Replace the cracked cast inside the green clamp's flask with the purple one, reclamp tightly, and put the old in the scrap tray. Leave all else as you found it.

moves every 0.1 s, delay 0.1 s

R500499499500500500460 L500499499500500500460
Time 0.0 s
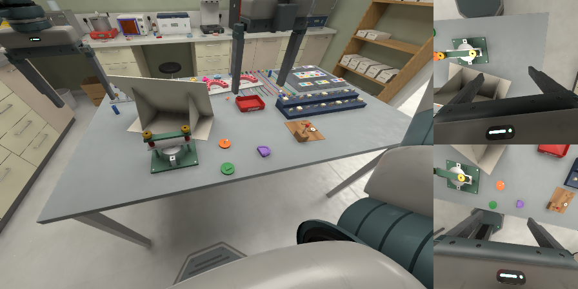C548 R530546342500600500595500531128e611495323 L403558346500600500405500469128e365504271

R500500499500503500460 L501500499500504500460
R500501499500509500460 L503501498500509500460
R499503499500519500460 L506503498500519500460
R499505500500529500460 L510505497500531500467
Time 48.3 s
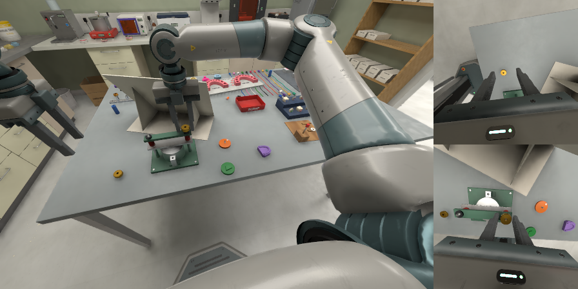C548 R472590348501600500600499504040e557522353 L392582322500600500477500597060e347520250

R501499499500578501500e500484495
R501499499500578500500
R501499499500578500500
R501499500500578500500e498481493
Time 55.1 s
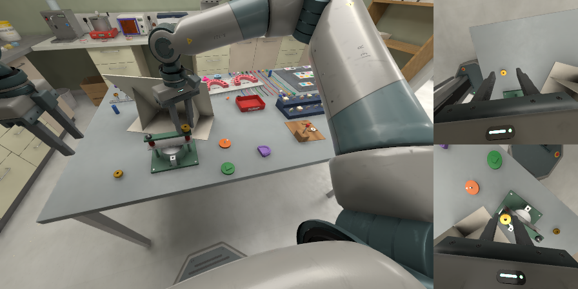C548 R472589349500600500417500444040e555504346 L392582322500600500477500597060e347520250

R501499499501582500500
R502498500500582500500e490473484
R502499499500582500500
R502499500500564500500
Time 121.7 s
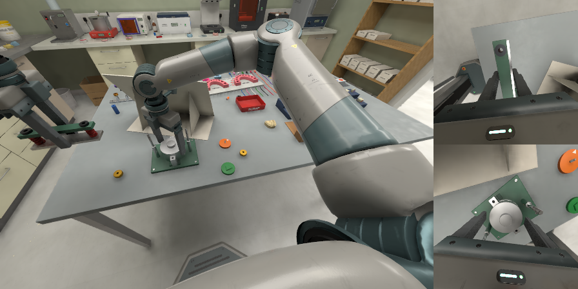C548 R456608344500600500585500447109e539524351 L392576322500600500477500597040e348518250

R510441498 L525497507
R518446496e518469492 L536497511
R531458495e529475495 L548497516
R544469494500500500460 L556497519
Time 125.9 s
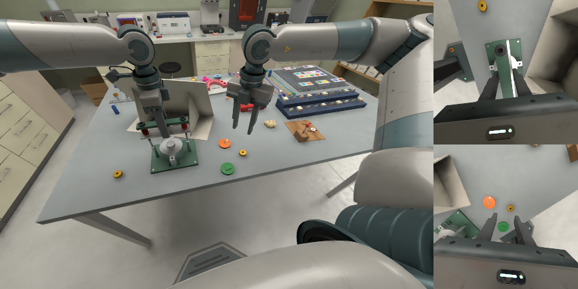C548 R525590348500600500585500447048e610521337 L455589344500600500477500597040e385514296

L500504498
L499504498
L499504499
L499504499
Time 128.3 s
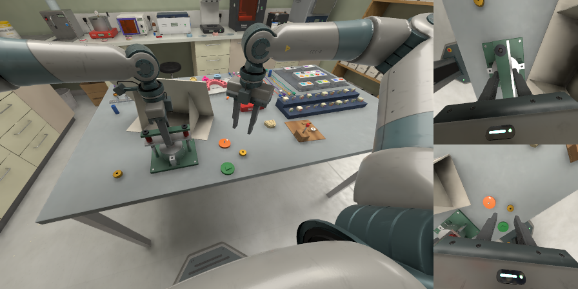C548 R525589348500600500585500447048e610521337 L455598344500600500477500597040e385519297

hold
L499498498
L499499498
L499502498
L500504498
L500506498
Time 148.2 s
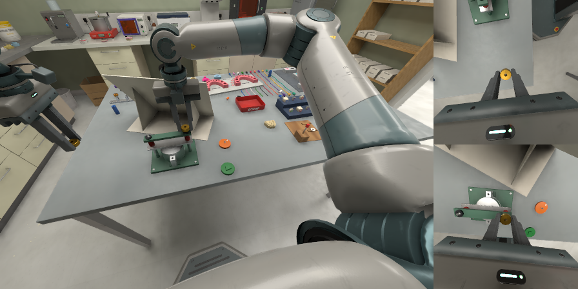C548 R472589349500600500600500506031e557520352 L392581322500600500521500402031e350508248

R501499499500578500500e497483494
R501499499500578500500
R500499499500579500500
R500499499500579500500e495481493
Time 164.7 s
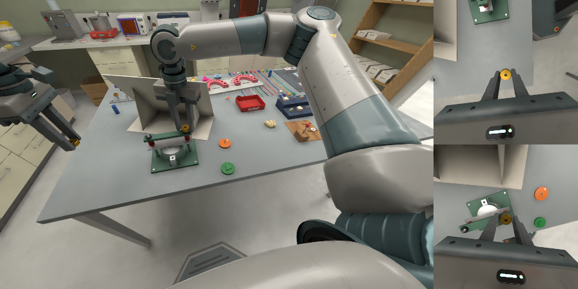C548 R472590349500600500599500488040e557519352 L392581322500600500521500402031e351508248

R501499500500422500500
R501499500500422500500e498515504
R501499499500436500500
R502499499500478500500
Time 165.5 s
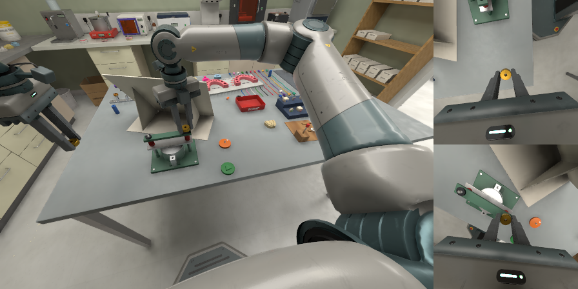C548 R472590349500600500586500551030e557525353 L392581322500600500521500402031e351508248

R501499499500577500500e499483495
R501499499500578500500
R501499499500578500500
R501499499500578500500e497484495
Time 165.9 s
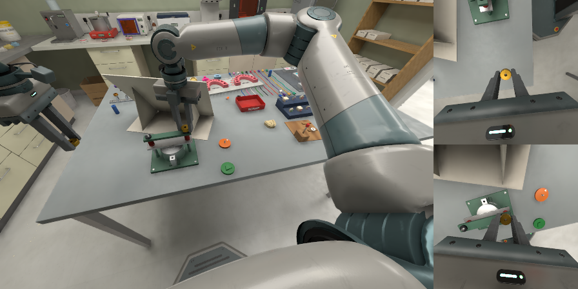C548 R472590349500600500596500471030e557519352 L392581322500600500521500402031e351508248

R500499499500578500500
R500499499500578500500e496480493
R500499499500578500500
R500499500500578500500
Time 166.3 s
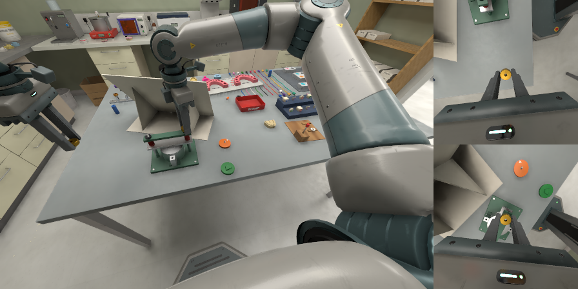C548 R472590349500600500541500409030e557514350 L392581322500600500521500402031e350508248

R500499500500578500500
R500499500500578500500e495480492
R500499500500578500500
R500499500500578500500
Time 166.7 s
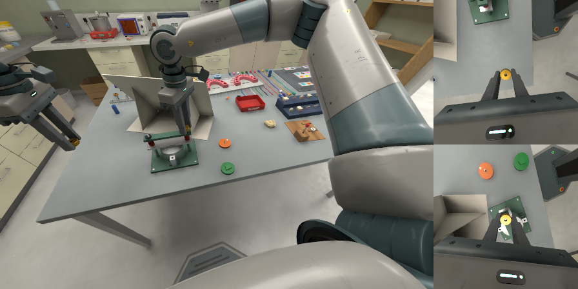C548 R472590349500600500458500409030e556508348 L392581322500600500521500402031e350508248

R500499500501578500500e493477488
R500499500501578500500
R500499501501578500500
R500499501501578500500e489475485
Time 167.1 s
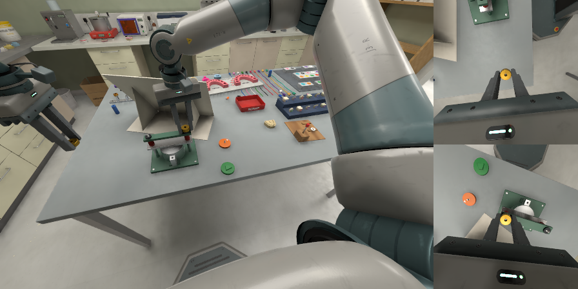C548 R472590348500600499404500471030e555500344 L392581322500600500521500402031e350508248

R501499501501572500500
R501499501501550500500
R501499501501528499500
hold
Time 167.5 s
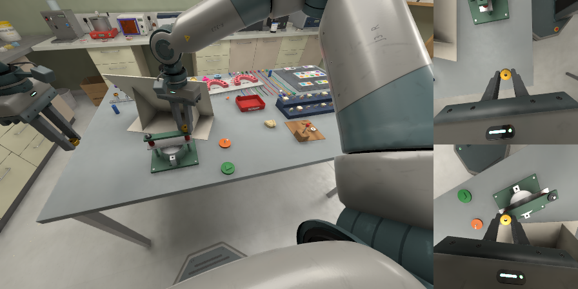C548 R472590349500600500408500539030e552493340 L392580322500600500521500402031e351508248

R501499500500505500500
hold
hold
R501499500500514500500
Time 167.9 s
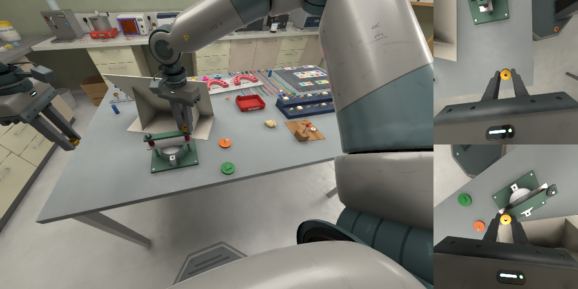C548 R472590349500600500410500544031e552492339 L392580322500600500521500402031e351508248

R501499500500526500500
R500499500500536500500
R500499499500540500500
R500499499500541500500
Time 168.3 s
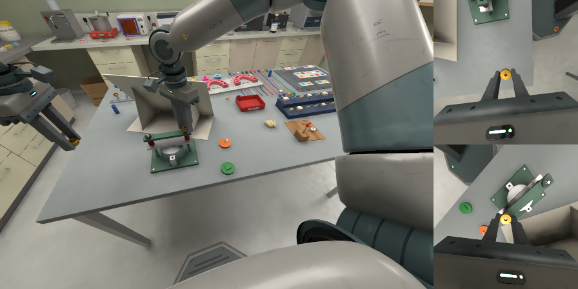C548 R472590349500600500425500566032e551490338 L392580322500600500521500402031e351508248

R500499499500541500500
R501499500500541500500
R501499500501540500500
R501499500500530500500
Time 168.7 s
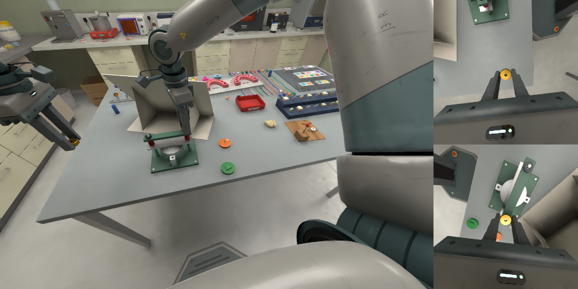C548 R472590349500600500460500591032e548486335 L392580322500600500521500402031e351508248

hold
R501499500500508500500
hold
hold
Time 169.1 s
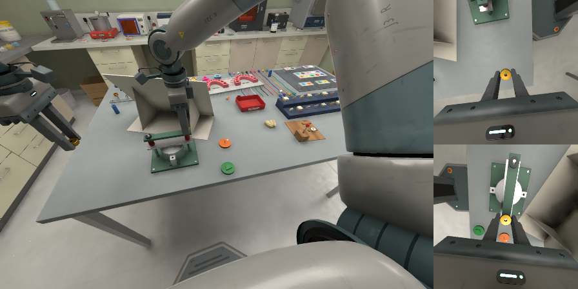C548 R472590349500600500479500598031e546483333 L392580322500600500521500402031e351508248

hold
R501499500500506500500
R501499500500512500500
R501499500500512500500
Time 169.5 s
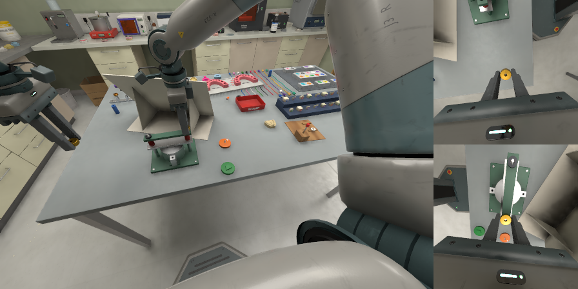C548 R472590349500600500483500599031e546483332 L392580322500600500521500402031e351508248

hold
hold
hold
hold
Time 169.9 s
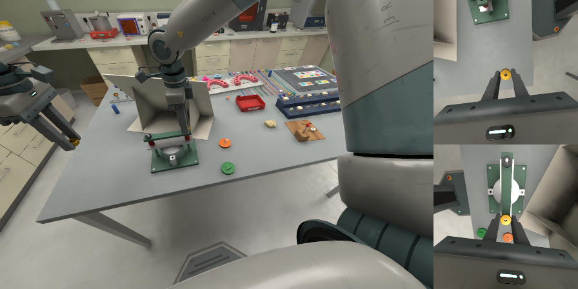C548 R472590349500600500490500600030e545482331 L392580322500600500521500402031e351508248

R501498500501501501514 L507498502500499500500
R501497500 L514498504
R502496500 L525498509
R502494499500501500500 L536498513501498500500
R502491499 L549497518
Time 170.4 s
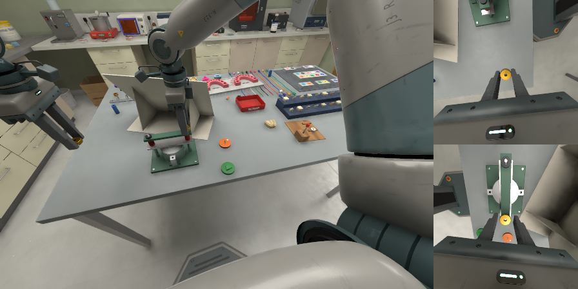C548 R472589349500600500491500600044e546482331 L395580324500600500522500402031e352507250

R503486498 L559497522500497500500e531484544
R509482496 L566497525500497499500e538483549
R517479493500499500500 L569497526500497499500e542484550
R530480490 L568500526e543488549
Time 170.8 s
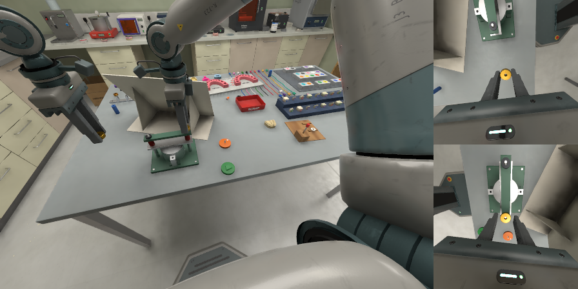C548 R473586348500600500492500600044e547480330 L411580330500600500525500403031e361502262

R541483488500498500500 L564502524501497500500
R554492490500498500500 L555505520
R563500493500497500529 L544508516
R567507501 L530509511
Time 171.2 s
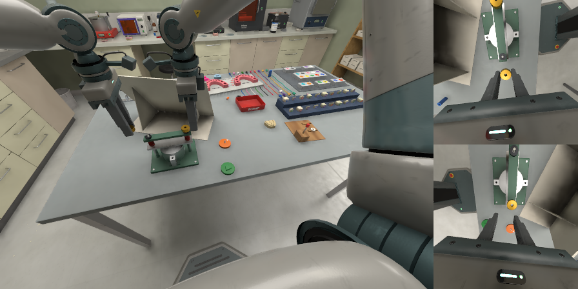C548 R484581346500600500490500600044e558476327 L431581338500600500528500404031e374498277

R569512510500497500500 L519510507500499499500
R567515519
R565517527499497499500e563533510
R563517533e566550516
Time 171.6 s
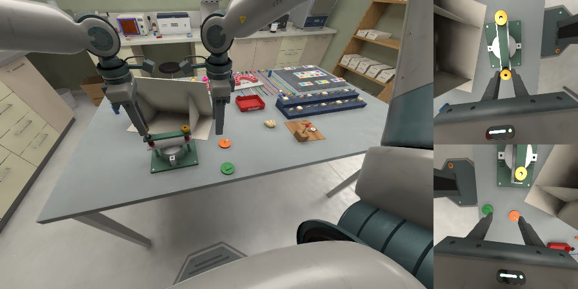C548 R505584348499600501487499599073e578478325 L439584341500600500529500404031e379499282

R562518538500497499500e568563519
R561518541e566570516
R561518542501498499500e560570511
R560518542501498499500e551561505
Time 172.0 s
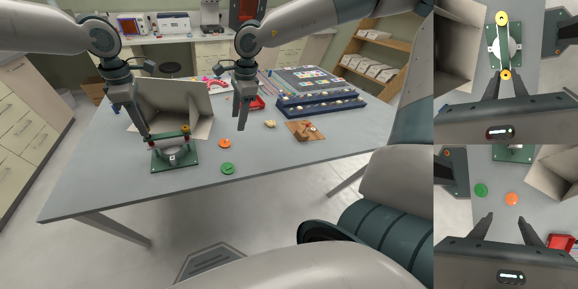C548 R524590359499600500484500599073e600495330 L439584341500600500529500404031e379499282

R560517543501498499500e544555500
R560517542500498499500
R560518542500498499500
R559518542500497500500
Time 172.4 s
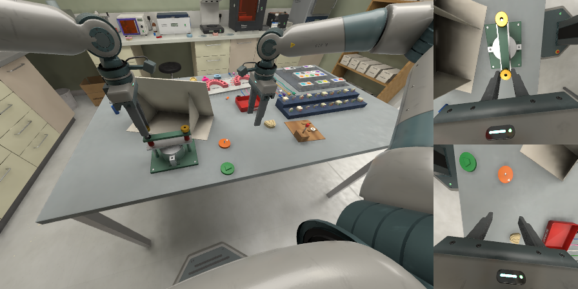C548 R543595373500600500482500598073e616514330 L439584341500600500529500404031e379499282

R557517542501497500500e520531496
R553515538e516528497
R547513533501498499500
R537510526
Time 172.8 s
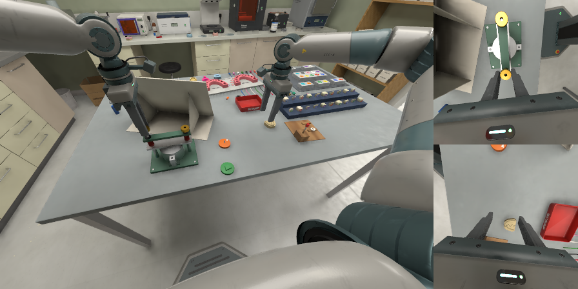C548 R561601386499600499479501598073e623523328 L439584341500600500529500404031e379499282

R527507519
R516503511
R508501505
hold
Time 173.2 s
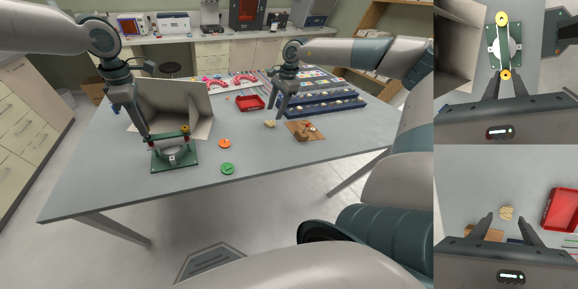C548 R572605393500600499478501597073e625527327 L439584341500600500529500404031e379500282

hold
hold
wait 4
R497498498 L498500498
hold
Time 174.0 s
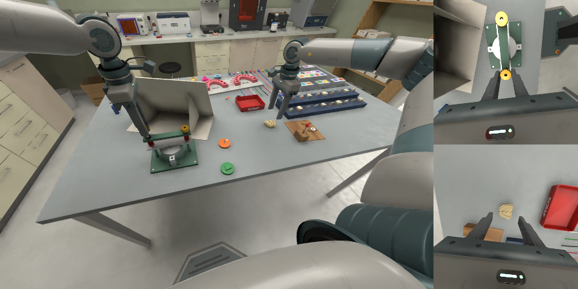C548 R573605394500600500478500597073e625527327 L439584341500600500529500404031e379499282

R497498498
hold
hold
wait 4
R499503498 L499501498500496500500
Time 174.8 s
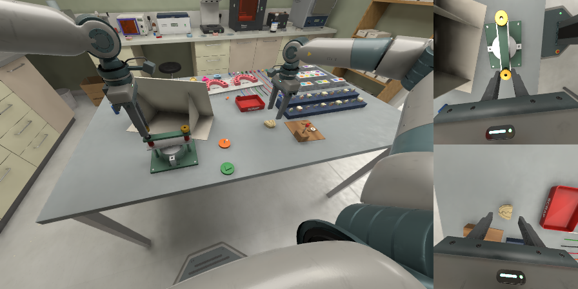C548 R572605394500600500478500597073e625527328 L439584341500600500529500404031e378500282

R500510498 L499503498500492500500
R500521498 L499506498500489500500
R500531499 L500507499500488500500
R499536499 L500507499500491500500
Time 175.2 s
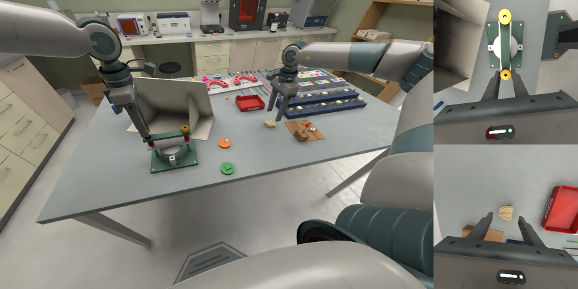C548 R572609394500600500478500597073e625529328 L438586341500600500537500407031e378500282

R499536499 L500507499
R499529499e496509505 L499505499
R499520499 L499504498
R500511499
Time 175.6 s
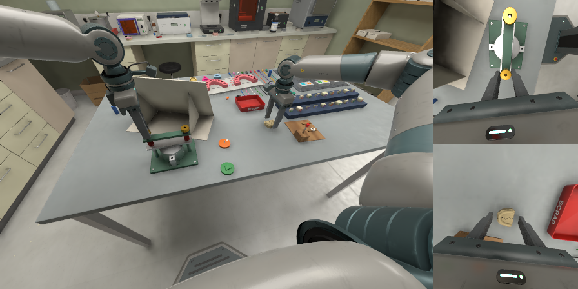C548 R572620394500600500478500598073e625533329 L438588341500600500542500409031e379500283

R500505499
hold
hold
hold
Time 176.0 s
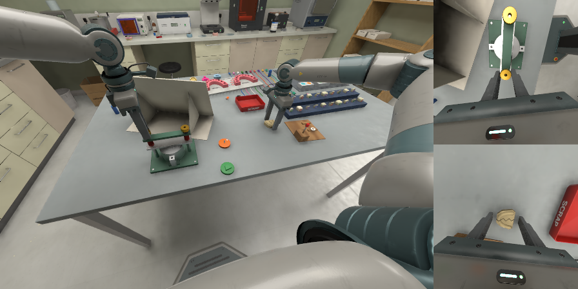C548 R572622394500600500478500597073e624533330 L438588341500600500542500409031e378500283

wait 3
R499498498500499500464 L499500499501525500500e499506503
L499500499501550500500
L499500499501570500500
R499499499 L499500499501577500500e492522507
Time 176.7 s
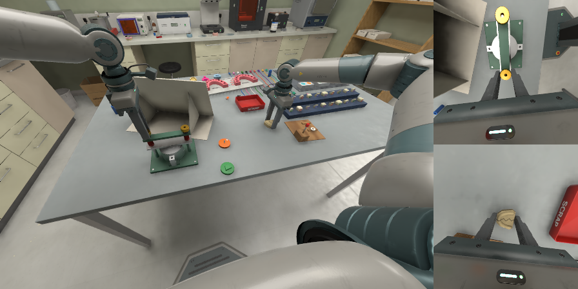C548 R572622394500600500477500597053e624533330 L438588341500600500531500405031e378502283

L499500499501579500500
L499500499501579500500
L499500499501579500500e493522506
L499500499500578500500
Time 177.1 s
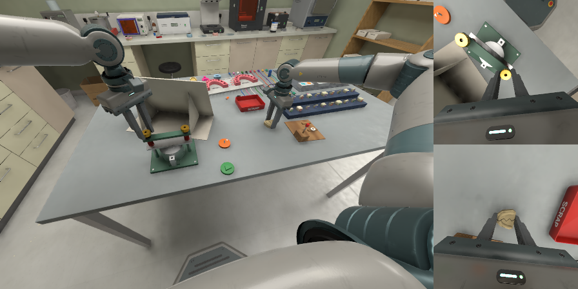C548 R572622394500600500477500597047e624533330 L438588341500600500443500418031e375508285

L499500499500578500500
L499500499500578500500e495519505
L499500499500578500500
L499500499500578500500
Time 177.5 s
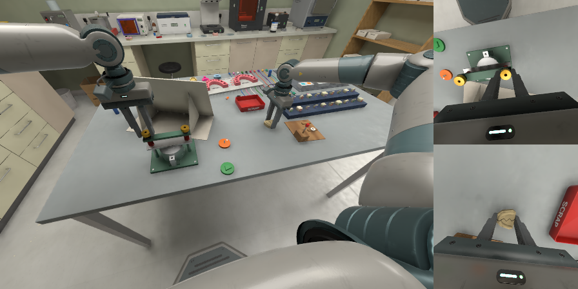C548 R572622394500600500477500597047e624533330 L439588341500600500401500489031e373515286

L499500499500578500500e497518505
L499500499500578500500
L499500499500578500500e498515504
L499500499500578500500
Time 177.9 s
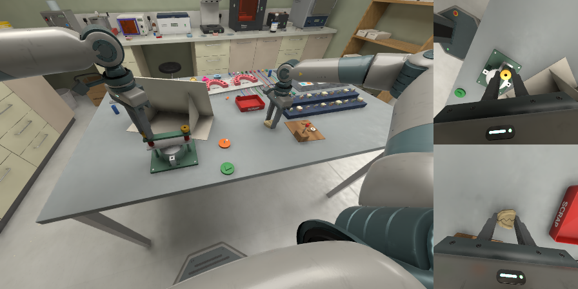C548 R572622394500600500477500597047e624533330 L439589341500600500427500568031e372520288

L499500499500578500500e499514504
L499500499500578500500
L499500499500578500500
L499500499500578500500e499515504
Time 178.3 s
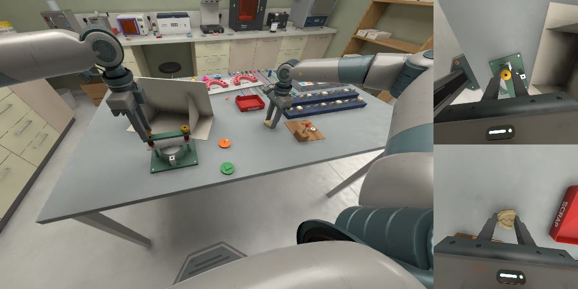C548 R572622394500600500477500597047e624533330 L439589341500600500503500600031e371524289

L499500499500578500500
L499500499500578500500e500511503
L499500499500579500500
L499500499500579500500
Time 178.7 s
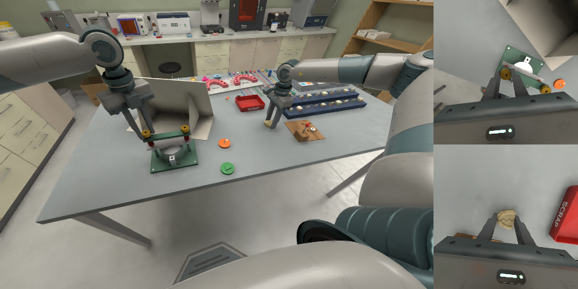C548 R572622394500600500477500597047e624533330 L439589341500600500577500564031e371529290

L499500499500578500500e501512504
L499500499500578500500
L499500499500575500500
L499500499500557500500
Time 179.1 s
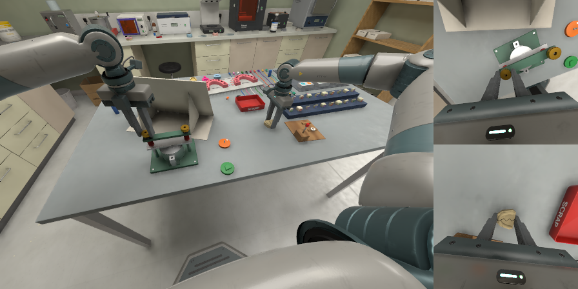C548 R572622394500600500477500597047e624533330 L438589341500600500599500484031e371532290

L499500499500534500500
Le501500501
hold
hold
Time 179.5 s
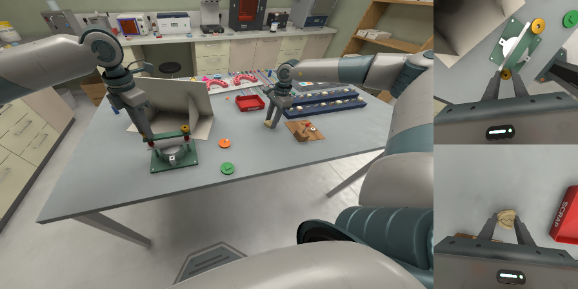C548 R572622394500600500477500597047e624533330 L439589341500600500579500439031e371534291

hold
R500494499 L499500499501476500510e501484497
R500488499 L499500499501453500509e501477495
R499478499 L499500499500433500500
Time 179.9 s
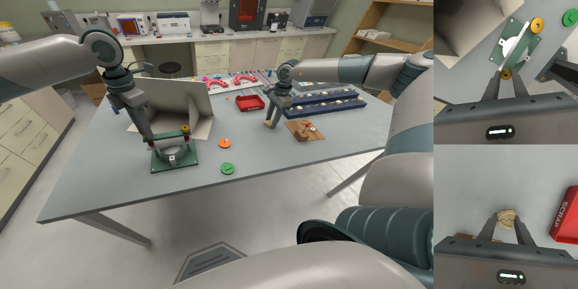C548 R572622394500600500477500597047e624533330 L439589341500600500581500442033e371533291

R499469498 L500499498500426500500
R499458498 L500499498500423500500e502487498
R499450499 L500499498500422500500
R499450499 L499498499500423500500
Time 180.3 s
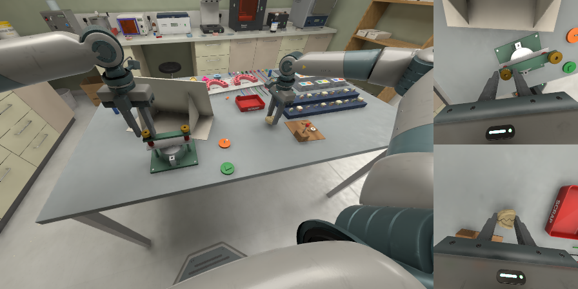C548 R572614394500600500477500597047e625531328 L438589341500600500599500513040e371526289

R499454499 L499499499500425500500
R499461498 L499499499500426500500
R500470498 L500499499501425500500
R500478499 L500499498501424500500
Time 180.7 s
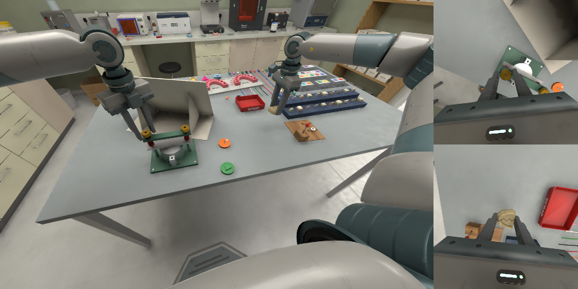C548 R572600394500600500477500597047e625526327 L438589341500600500557500582040e371523288

L500499498500423500500e503488498
L499499498500422500500
L499499499500422500500
L499499499500422500500e504486498
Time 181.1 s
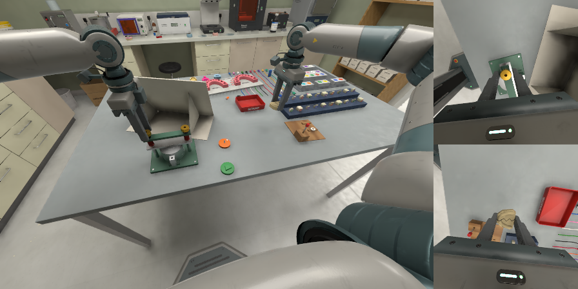C548 R572594394500600500477500597047e625524327 L439589341500600500477500597040e372519287

L499499499500422499500
L499499499500422500500e505482497
L499499498500422500500
L500499498500422500500
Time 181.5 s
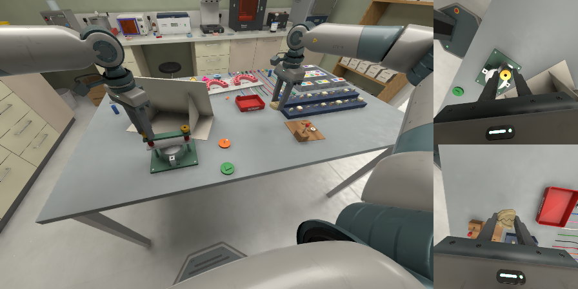C548 R572594394500600500477500597047e625524327 L438589341500600500412500547040e373515286

L500499499501422500500e507482497
L500499499501421500500
L500498499501420500500e509479496
L499499498500419499500
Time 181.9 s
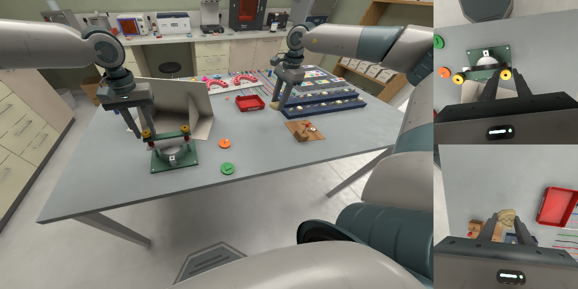C548 R572595394500600500477500597047e625524327 L439589341500600500407500464040e375509285

L499498498500419499500e511478496
L499499499500422499500
L499499499500458500500
L499499499500507500482
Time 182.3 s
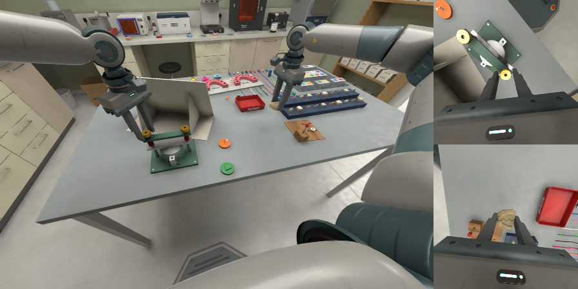C548 R572595394500600500477500597047e625524327 L439589341500600500468500405040e378502283

L499499498500548500500e494515504
L499500498500570500500
L499500499500577500500
L499500499500579500500e492522506
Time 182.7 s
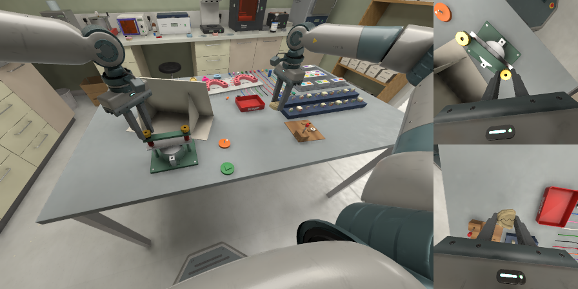C548 R572595394500600500477500597047e625524327 L438589341500600500446500416031e377504284

L499500499500579500500
L499500499500579500500
L499500499500578500500e494520505
L499500499500578500500
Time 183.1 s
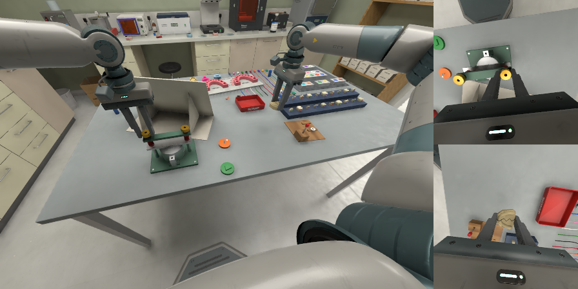C548 R572595394500600500477500597047e625524327 L438589341500600500401500487031e374511285

L499500499500578500500
L499500499500578500500e497519506
L499500499500578500500
L499500499500578500500e498516505
